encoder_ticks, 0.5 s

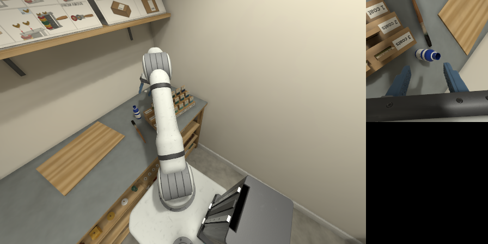R joints 43 47 68 31 84 -18, 585 -337 1057, 16 55 -82, 51 66 55, 56. Torso joints 547. Base. Camera -32 86 1574, 37 -53 -76, -82 -57 0
2540,2584,2817,2402,3001,1844,56,547,0,0,2048

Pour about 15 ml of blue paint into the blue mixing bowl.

2294,2662,2657,1934,3103,1666,56,547,0,0,2048
